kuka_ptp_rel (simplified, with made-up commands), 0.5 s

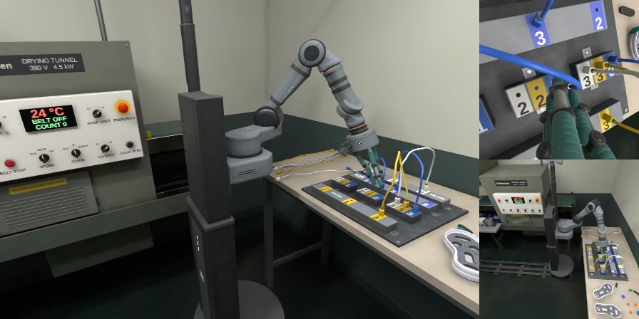R joints -19 65 28 124 -59 7 -23, 483 -275 949, 22 -36 -91, 47 -78 42, 17. Torso joints 793. Base. Camera -355 -874 1385, 39 86 -34, 90 -43 -5

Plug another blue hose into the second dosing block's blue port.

PTP_REL {A1 -3.12, A2 4.23, A3 3.74, A4 -2.36, A5 -1.59, A6 -0.91, A7 1.15}
GRIP(0.0)
